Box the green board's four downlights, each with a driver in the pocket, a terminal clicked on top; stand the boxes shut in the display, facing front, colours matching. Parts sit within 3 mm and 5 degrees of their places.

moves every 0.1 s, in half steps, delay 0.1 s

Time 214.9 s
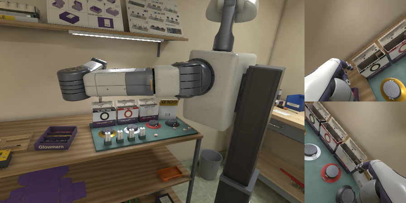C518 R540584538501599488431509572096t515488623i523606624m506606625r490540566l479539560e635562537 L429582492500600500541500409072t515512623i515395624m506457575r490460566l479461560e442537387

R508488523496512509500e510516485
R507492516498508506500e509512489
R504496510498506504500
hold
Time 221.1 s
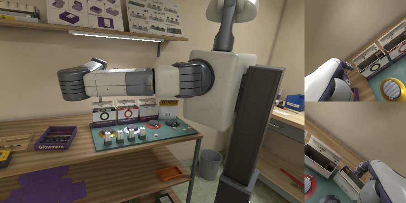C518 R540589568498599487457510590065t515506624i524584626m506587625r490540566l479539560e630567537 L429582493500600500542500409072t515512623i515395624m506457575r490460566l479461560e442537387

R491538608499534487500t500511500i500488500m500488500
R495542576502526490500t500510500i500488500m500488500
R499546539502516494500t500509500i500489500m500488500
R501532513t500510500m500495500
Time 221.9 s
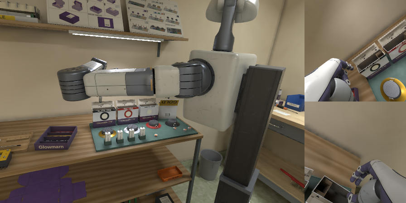C518 R539600587503599486479514597023t515527624i524565626m506565625r490540566l479539560e617571539 L429582492500600500541500409072t515512623i515395624m506457575r490460566l479461560e442537387

Rt500506499i499497499m500497499r500500499l500500499
Rt501512496i499495498m500494498r500501498l500500498
Rt499493502i501505501m500503502r500500501l500500501
hold
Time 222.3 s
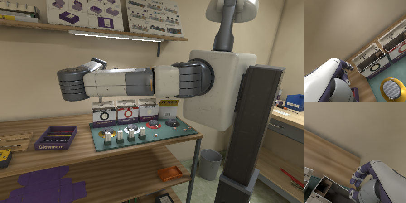C518 R539600587503599486479514597005t516539621i523558624m506559623r490540564l479539558e617571539 L429582493500600500542500409072t515512623i515395624m506457575r490460566l479461560e442537387

hold
Rm500502500
hold
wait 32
R500506500
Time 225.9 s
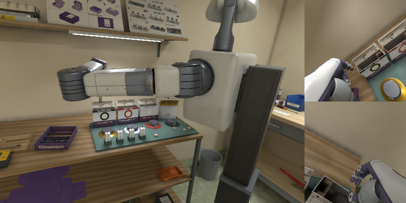C518 R539600587503599486479514597020t515529624i524564625m506564625r490540566l478539559e617571539 L429582492500600500542500409072t515512623i515395624m506457575r490460566l479461560e442537387

R498530495
R497554492
R497564492502500501500
R499552497
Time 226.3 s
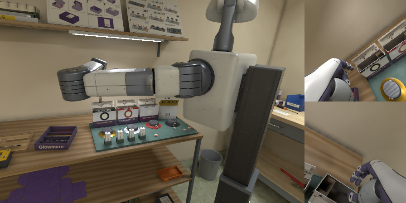C518 R539606586503599486479514597020t515529624i524564625m506564625r490540566l478539559e618573538 L429582492500600500542500409072t515512623i515395624m506457575r490460566l479461560e442537387

R501532498
hold
R500502500
hold
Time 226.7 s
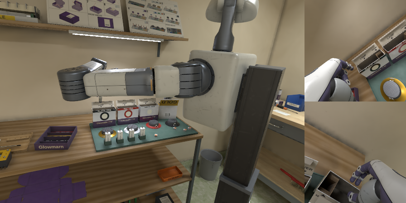C518 R539612586503599487479513597020t515529624i524564625m506564625r490540566l478539559e619575536 L429582493500600500542500409072t515512623i515395624m506457575r490460566l479461560e442537387

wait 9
Rt500505500i500496500m500496500
hold
Rt500505500i500495500m500496500
Rt500504500i500495500m500496500
Rt500504500i500495500m500496500
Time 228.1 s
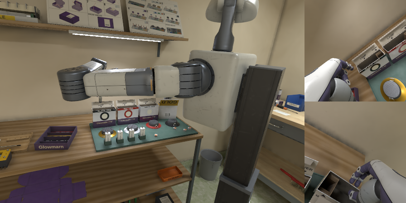C518 R539612586503599487479513597011t515534624i524560625m506561625r490540566l478539559e619575536 L429582492500600500542500409072t515512623i515395624m506457575r490460566l479461560e442537387

Rt500504500i500495500m500495500
Rt500504500i499495500m500495500
Rt500504500i499495500m500495500
R502496496t500504500m500495500
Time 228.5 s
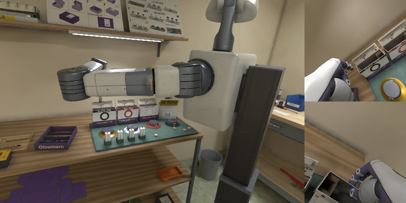C518 R539612586503599487479513597001t515539624i524554626m506555625r490540566l478539559e619575536 L429582492500600500542500409072t515512623i515395624m506457575r490460566l479461560e442537387

R507482483t501505498i499498499m500499499
R511470472500492500500t501512495i499495497m500497497r500500498l501500498
R509466467500470500500t502517493i498492497m499494496r500500497
R504470469498448499500i498492497r500500497l501500497
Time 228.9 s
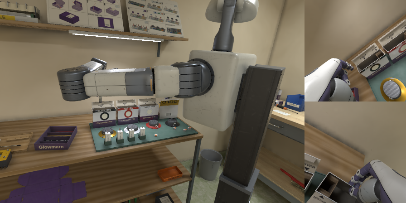C518 R540609583503599487478513597000t515540624i524553626m506553625r490540565l479539559e621574536 L428582493500600500541500409072t515512623i515395624m506457575r490460566l479461560e442537387

R499474471498434499500i498492497r500500497
R498478473500428500500i498492496m500493497r500500497l501500498
R498482473500426500500r500500497l500500498
R499482471500426500500
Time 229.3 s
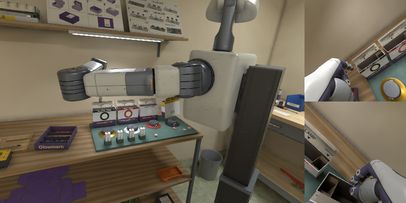C518 R540604577508599489442514581000t515541624i523552625m505553625r490540562l479539556e628569537 L429582492500600500541500409072t515512623i515395624m506457575r490460566l479461560e442537387

R499482470500426500500r500501497l500500498
R501482470499426502500
R503484471499426502500r500501498l500501498
R504484474500428500500
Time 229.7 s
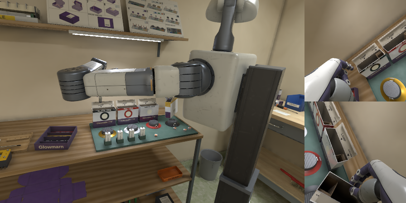C518 R540600572512599495411513543000t515541624i523552625m506553625r490541558l479539553e632564538 L429582492500600500542500409072t515512623i515395624m506457575r490460566l479461560e442537387

R505484472500426500500r500501498
R506484470498426499500
R506488470498424499500r500501499l500501499
R505492472500426500500
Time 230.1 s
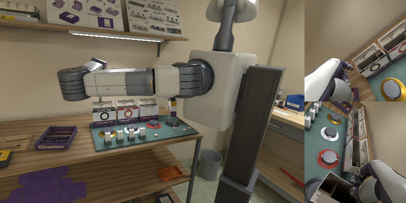C518 R541597566513599501401513495000t515541624i523552625m506553625r490541557l478540552e632561539 L429582493500600500542500409072t515512623i515395624m506457575r490460566l479461560e442537387

R504502480500426500500r499502499l500501499
R504510491500426500500
R503514499500426500500
R503514503500426500500
